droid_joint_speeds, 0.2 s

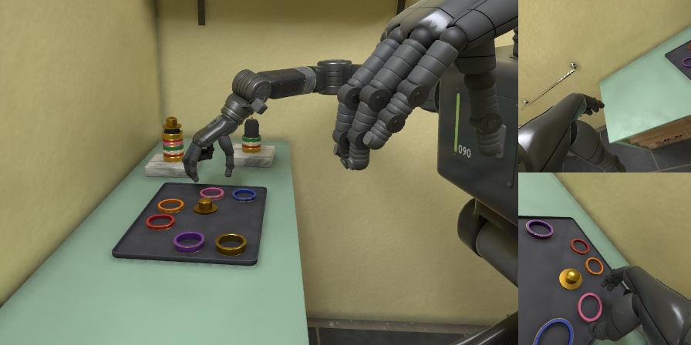R joints 89 68 -82 105 70 -55 30, 548 -304 838, 0 4 -100, 97 23 1, 65, tips 15 7 124, 24 86 125, 7 87 125, -10 40 66, -21 39 60. L joints 10 116 35 122 106 -75 45, 396 302 1092, 0 0 -100, -100 0 0, 96, tips 15 12 123, 21 -106 124, 4 -106 125, -13 -107 122, -28 -104 102. Torso joints 186. Base. Camera 562 578 1179, -13 -92 -36, -99 13 2

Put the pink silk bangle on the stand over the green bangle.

[-0.04, -0.05, -0.01, -0.01, -0.07, 0.03, 0.06, 0.32, 0.000, 0.000, 0.000, 0.000, 0.000, 0.000, 0.000, 0.000, 0.000, 0.000, 0.000, 0.000, 0.000, 0.000, 0.000, 0.00, 0.00, 0.00, 0.00, 0.00, 0.00, 0.00, 0.00, 0.000, 0.000, 0.000, 0.000, 0.000, 0.000, 0.000, 0.000, 0.000, 0.000, 0.000, 0.000, 0.000, 0.000, 0.000, 0.000, 0.000, 0.000, 0.00]
